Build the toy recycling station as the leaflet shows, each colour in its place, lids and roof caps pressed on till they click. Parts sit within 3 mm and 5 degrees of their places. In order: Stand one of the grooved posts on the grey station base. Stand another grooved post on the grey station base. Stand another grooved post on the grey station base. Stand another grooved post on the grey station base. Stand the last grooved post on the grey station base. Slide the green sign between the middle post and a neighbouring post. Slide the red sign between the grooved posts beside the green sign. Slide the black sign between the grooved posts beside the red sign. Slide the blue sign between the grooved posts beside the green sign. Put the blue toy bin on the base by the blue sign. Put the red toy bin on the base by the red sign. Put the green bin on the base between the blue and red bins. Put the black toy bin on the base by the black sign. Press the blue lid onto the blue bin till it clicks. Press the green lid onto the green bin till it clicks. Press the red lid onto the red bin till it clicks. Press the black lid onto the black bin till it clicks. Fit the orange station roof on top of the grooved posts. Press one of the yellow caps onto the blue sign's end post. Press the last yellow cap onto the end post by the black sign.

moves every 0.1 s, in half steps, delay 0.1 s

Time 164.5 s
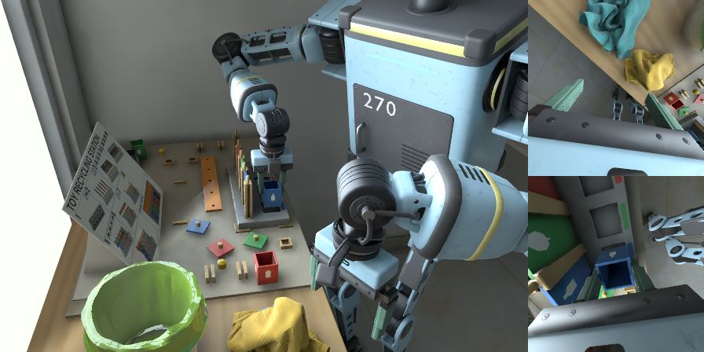C532 R512668499500600500599500515049e483587565 L537626358501600501436500577110e613581356

hold
hold
R500512500
R500522500
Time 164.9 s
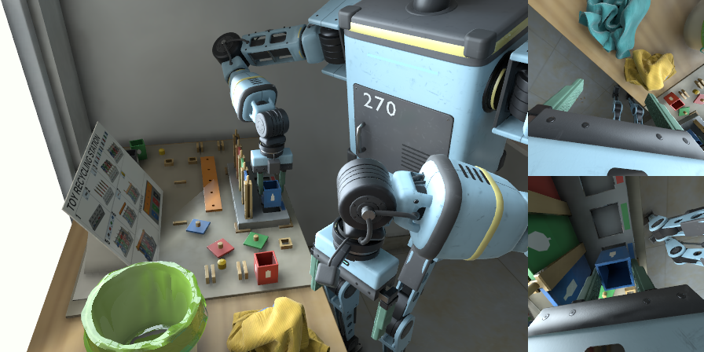C532 R512669499500600500599500516049e483587565 L537626358501600501436500577110e613581356

R500522500500498500500
R500518500
R500518500
R500514500
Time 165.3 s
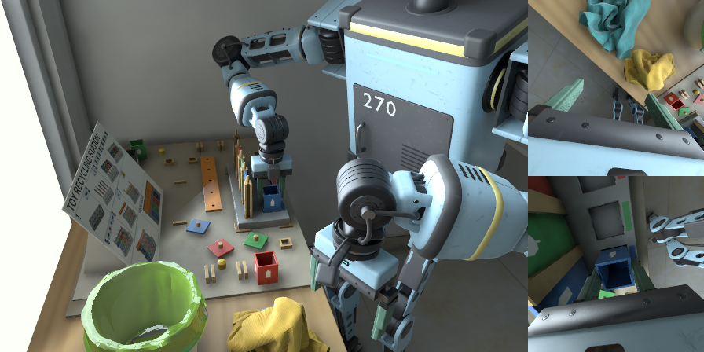C532 R512674499500600500599500516049e483589564 L537626358501600501436500577110e613581356

R500508500
hold
hold
R500500500500500500514
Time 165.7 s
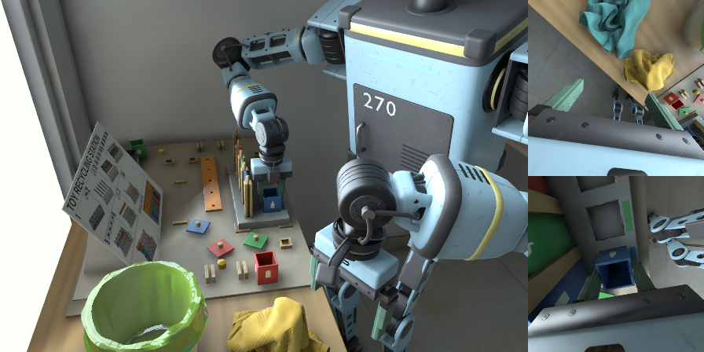C532 R512675499500600500599500516049e483590564 L537626358501600501436500577110e613581356

R500500500500500500509
hold
hold
R500498500
R500486500
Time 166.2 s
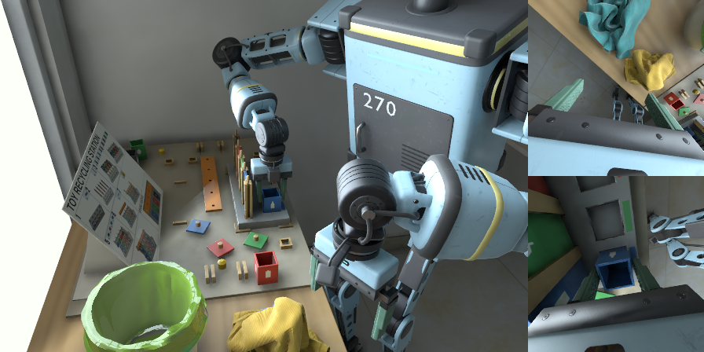C532 R512675499500600500599500516058e483590564 L537626358501600501436500577110e613581356

R501472499
R505462493
R508458482497500500514
R518466457490500498500e487494474
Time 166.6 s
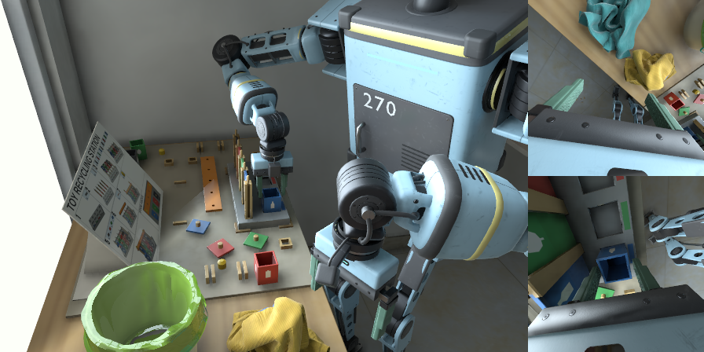C532 R512668498500600499599500516058e483587564 L537626358501600501436500577110e613581356

R520478430485500498500
R511488411483500496500
R501496400482498498500
R491500398480498496500
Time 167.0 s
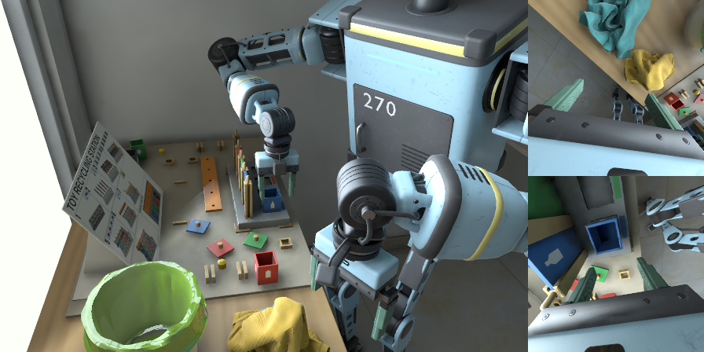C532 R515664481501599488599501517072e479590552 L537626358501600501436500577110e613581356

R485502397480500496500
R482502397480500496500e494510443
R482504397480498496500e496508445
R481504399480498496500e500512446
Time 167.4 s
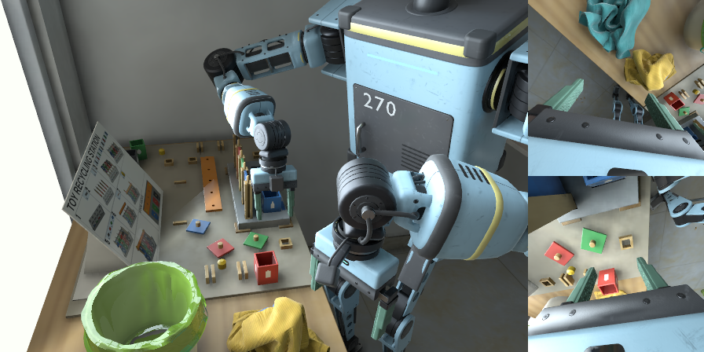C532 R512664459504596474598500517072e478593539 L537626358501600500436500577110e613581356

R482508403480498496500e502518449
R483510416483500496500
R486512431486500497500
R489514456490500498500
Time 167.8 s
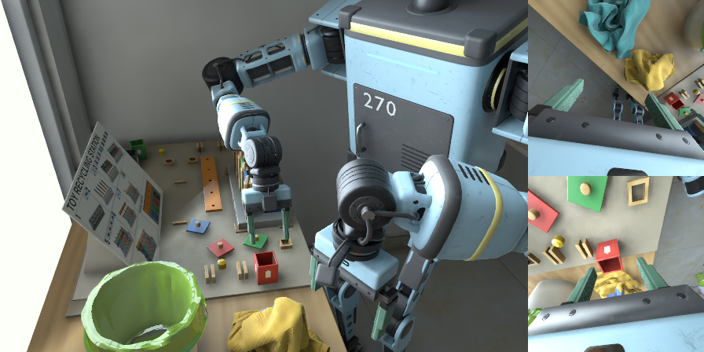C532 R508666439508592462598499518072e479597529 L537626358501600501436500577110e613581356

R494516478494500500500
R499512493
R499506499
hold
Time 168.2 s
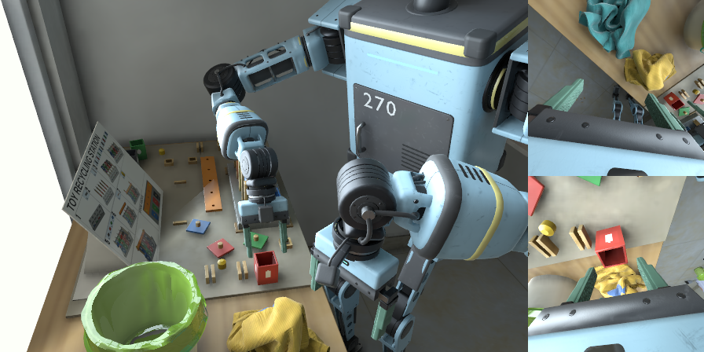C532 R507669434508591459598499519072e480598527 L537626358501600501436500577110e613581356

hold
R500500500
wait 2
R499512501
R497526503
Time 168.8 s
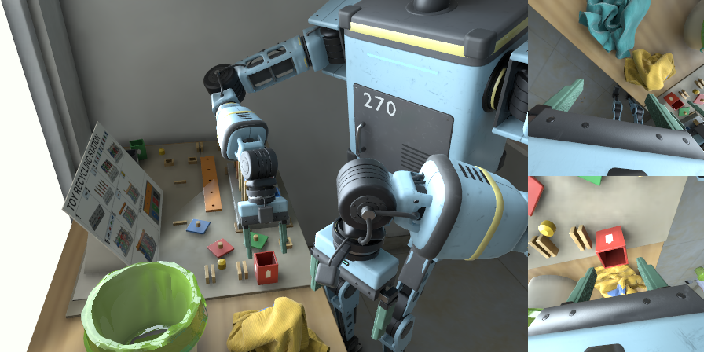C532 R507670434508591459598500519072e480599527 L537626358501600501436500577110e613581356

R499536501499500501500
R497538500
R500532500
R500522500
